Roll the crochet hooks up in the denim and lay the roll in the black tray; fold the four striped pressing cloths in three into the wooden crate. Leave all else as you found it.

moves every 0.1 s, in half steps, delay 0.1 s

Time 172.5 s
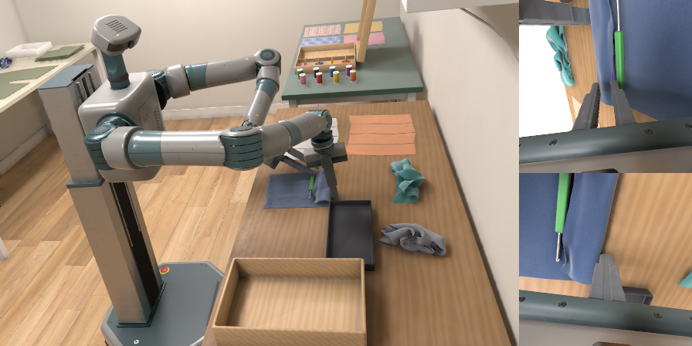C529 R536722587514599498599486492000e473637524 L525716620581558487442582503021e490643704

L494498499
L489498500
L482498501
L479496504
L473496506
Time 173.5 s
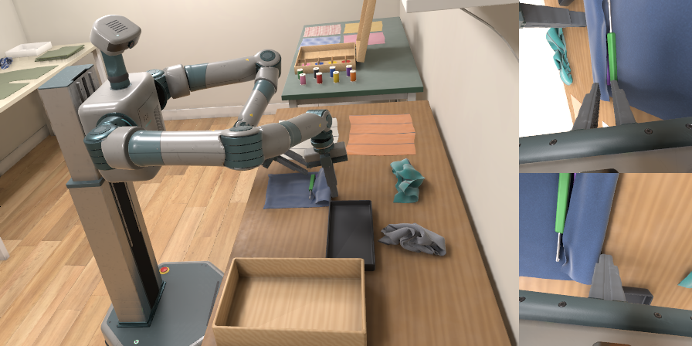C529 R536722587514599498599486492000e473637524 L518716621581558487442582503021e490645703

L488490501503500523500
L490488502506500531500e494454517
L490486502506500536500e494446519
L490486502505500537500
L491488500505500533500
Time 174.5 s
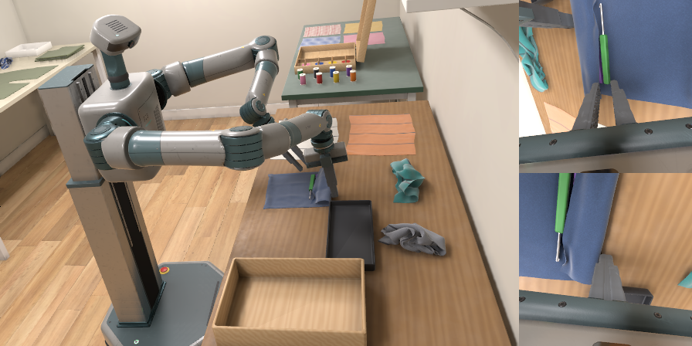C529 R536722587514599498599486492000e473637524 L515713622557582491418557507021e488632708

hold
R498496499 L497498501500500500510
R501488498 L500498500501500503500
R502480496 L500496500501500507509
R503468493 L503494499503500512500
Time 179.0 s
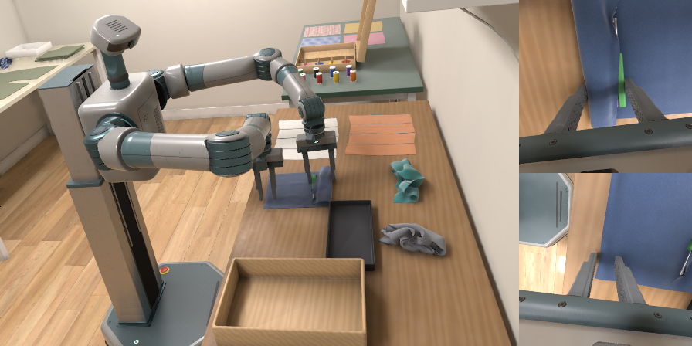C529 R481722591500600500600500491032e467633510 L528723612506600499401506510063e492639690

L498496499499500497494e501494494
L498498499499500497500e500502500
hold
hold
hold
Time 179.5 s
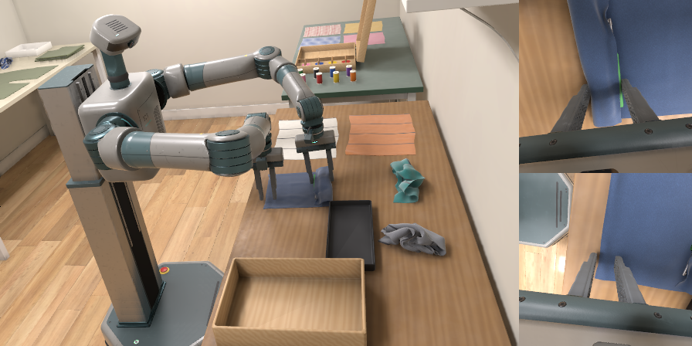C529 R481722592500600500600500491032e467633511 L528723612508600498401508510058e492638690

hold
L499498502500500500508
hold
hold
hold
L498496499500500500508
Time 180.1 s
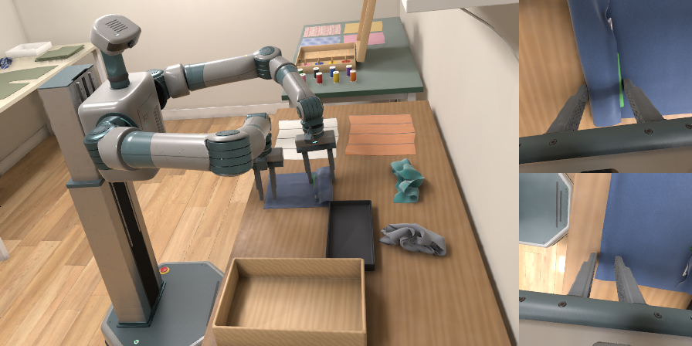C529 R481722592500600500600500491032e467633511 L528723612508600498401508510066e492638690

hold
hold
L497498501
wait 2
L499494502
L499488502
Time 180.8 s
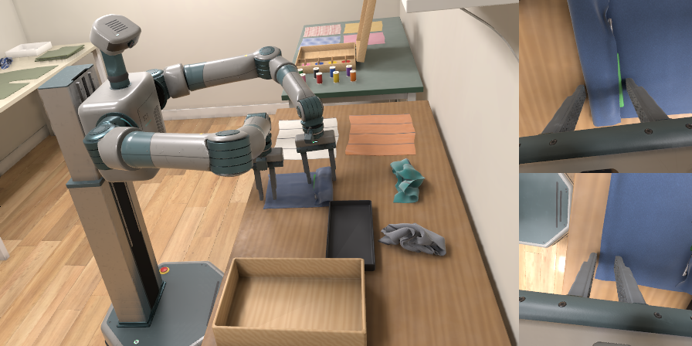C529 R481722592500600500600500491032e467633511 L528722612507600498401508510074e492637690

L497478501
L497470501
L497466501
L497468501
L492476503500500500493
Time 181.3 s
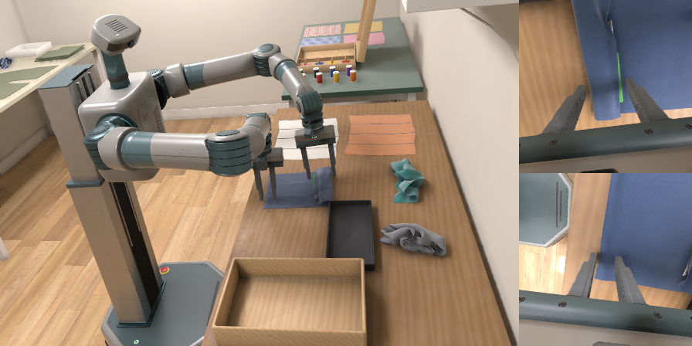C529 R481722592500600500600500491032e467633511 L528717612508600498401508510074e492635691

L480484506
L461490513501500503493
L439492519501498507500e497490523
L421494526500498509493e495488531
L406494528502498510500
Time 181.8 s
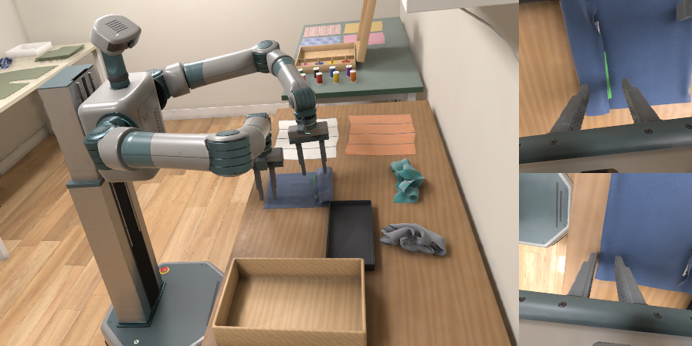C529 R481722592500600501600500491032e467633511 L519714614505600499401505509053e491632695

L404496529502498510493
L410496525
L418500522500500504496
L426502519
R497498501 L431506517501500503497
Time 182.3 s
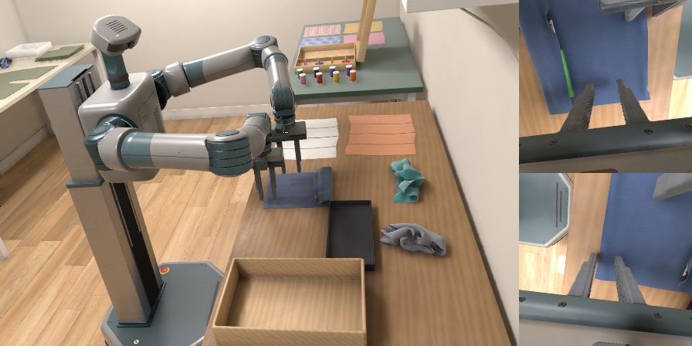C529 R481722592500600501600500491032e467633510 L500714620501600499400501508042e489631703

L434510516e498500514
R496498500 L436514515501500503497e499500508
L442516513
L451516511499500502496
R497498501 L463518510
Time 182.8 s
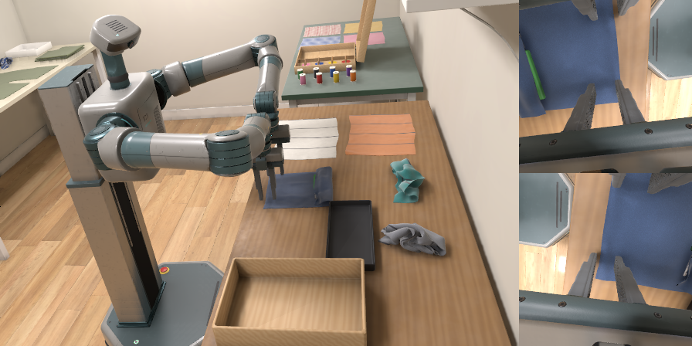C529 R481721592500600500600500491032e467633510 L487718622500600499400500508032e489631705

R497500501 L477518507
R497504501 L488520503
R497510501 L496522500
R497516501 L498524499
R497516501 L498522499
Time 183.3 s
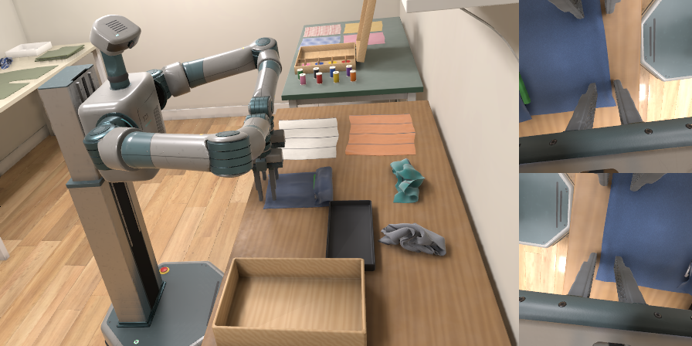C529 R481723592500600501600500491032e467634511 L484723623500600499400500508032e489634706

R498514499 L497516501
R498508499 L497510501
R498508499
hold
hold
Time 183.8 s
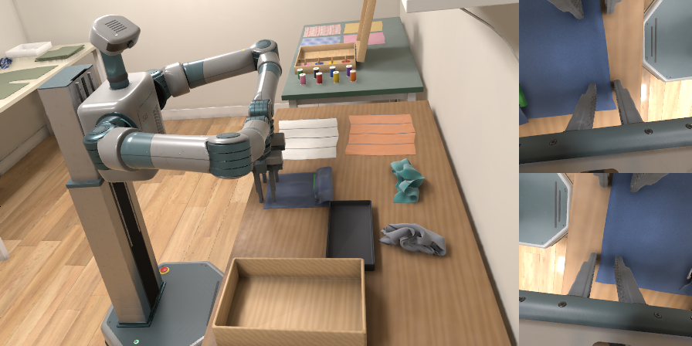C529 R481724592501600500600499491032e467635511 L484724623501600499400501508032e489635705

R498508499499500502496 L499506502502500501496
L500506500
R498508499499500502496 L500506500499500502496
R501508498 L500506500499500502500
R501508498499500502496 L500506500499500502496
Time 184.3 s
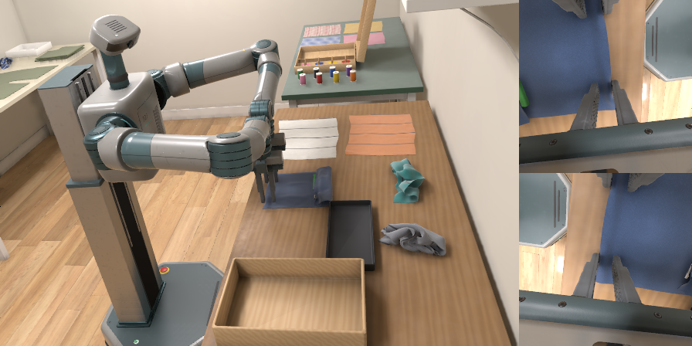C529 R481724592501600500600499491024e467635511 L485724623501600499400501508024e489635705

R503508499 L503506499
R503508497501500503496 L504506500499500502496
R505508498 L507506499
R505508498499500502496 L507506499499500502497
R508508497 L507506499
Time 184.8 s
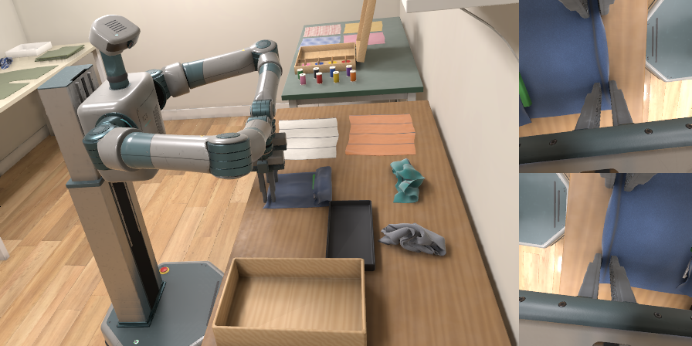C529 R483724592500600500600500491012e467635511 L486724623500600499400500508012e489636705

R506508496500500500497 L507506499500500500497
R506508496
R505508498500500500497 L504506500500500500497
hold
hold
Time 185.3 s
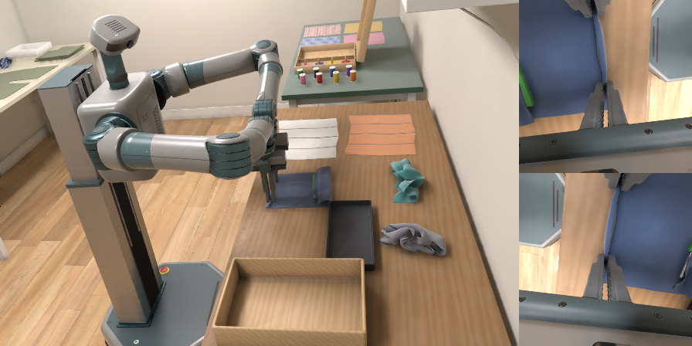C529 R484724591501600500600500491007e467635511 L487724623500600499400500508007e489636705

L502506501
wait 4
R503502499 L502500501
R503496499 L502494501
R505488498 L504486500
R504476500 L504476500
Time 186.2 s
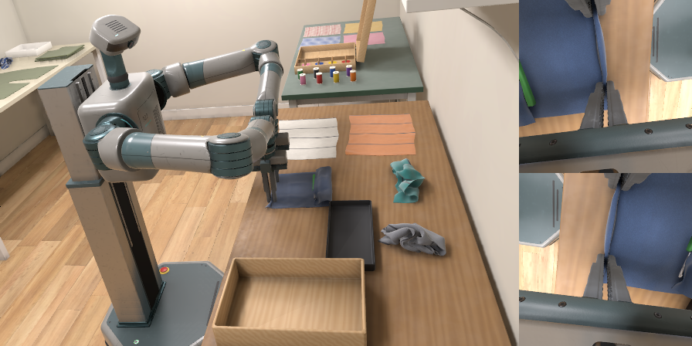C529 R485724591500600500600500491007e467635511 L488724623500600499400500508007e489635705

R506466501 L504466500
R509460500 L506460501
R514456498501500503500 L513454499
R519452497e497470501 L518452499501500503500e495470496
R523448497 L523450497
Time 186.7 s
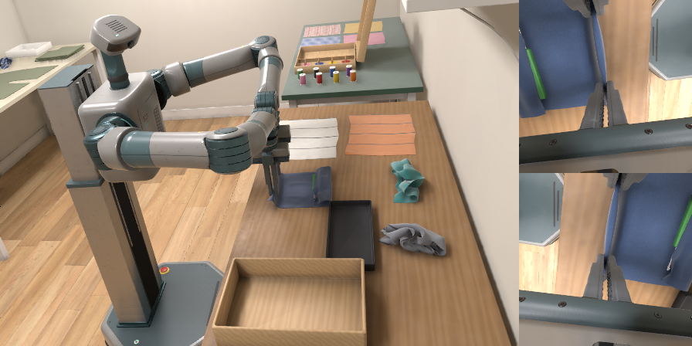C529 R488715591499600501600501491007e466630511 L490715622500600499400500508007e489630706

R525448498499500502500 L525450498501500503500
R528450497 L529450498501500503500
R530452496501500503500 L533450499501500503500
R537452497500500504500 L537452497501500503500
R542454495 L541454496501500503500
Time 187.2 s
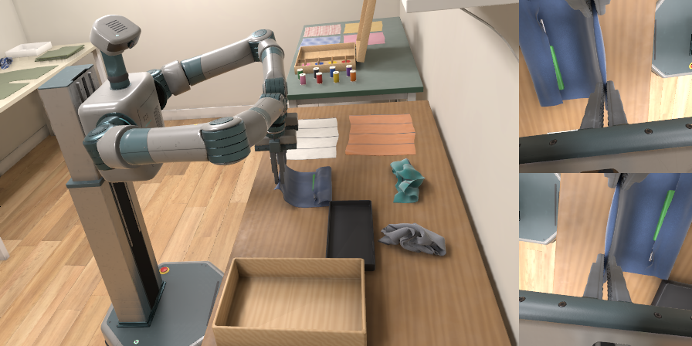C529 R494705590497600501600503491007e466624511 L497704622497600500400497508007e488625705

R544458495500500504500 L545458496501500503500
R546464494 L547464497500500504500
R548470495501500503500 L548470495
R553474493499500502500 L550474496501500503500
R553478493498500504500e514496528 L554478496501500503500e504496471
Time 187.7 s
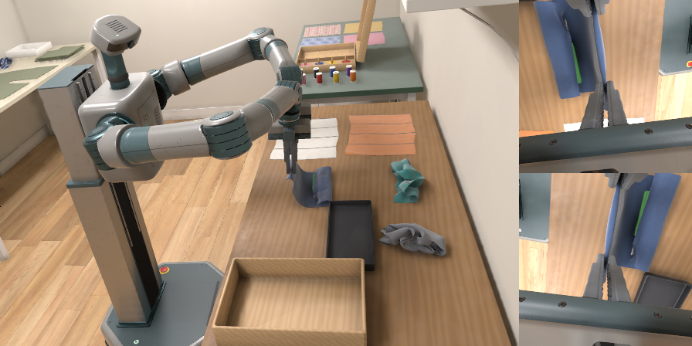C529 R505697589494600501599506491007e467623515 L508697621494600500401494508007e488623702

R555480494e515496531 L557482495501500503500
R558484493501500503500e515500531 L557486495501500503500
R558490493501500503500 L557490495
R556498492501500503500 L557496495501500503500
R555502494499500502500 L557502495
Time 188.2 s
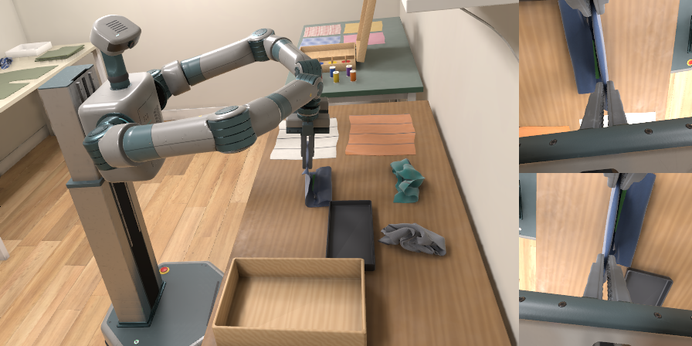C529 R518694588491600502599510492007e470623521 L521694620491600500401491508005e489623695

R555508494499500502500 L556508497501500503500
R553512493499500502500 L554512496
R551516494499500502500 L550516496501500503500
R546518494499500502500 L545520496502500501490
R542522495499500502500 L541520496502500501500
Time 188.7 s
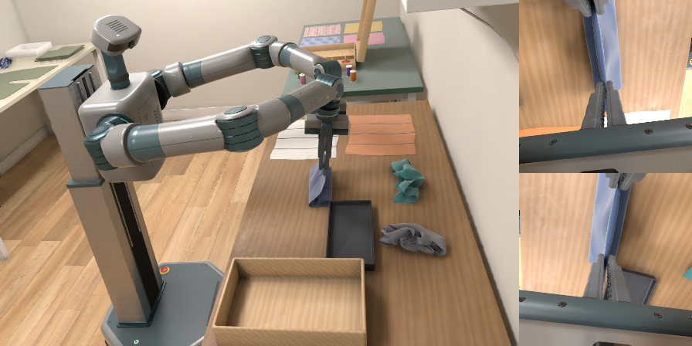C529 R530697587488599502599512492007e474627530 L533697619488599501401488508004e491628687

R537522495499500502500 L537522497502500501500e503520453
R533524495 L532524497501500503500e501518454
R530528496500500500500e513522539 L529528498e504522456
R526530496502500501500 L529530500
R523530497501500503500 L525530498502500501500
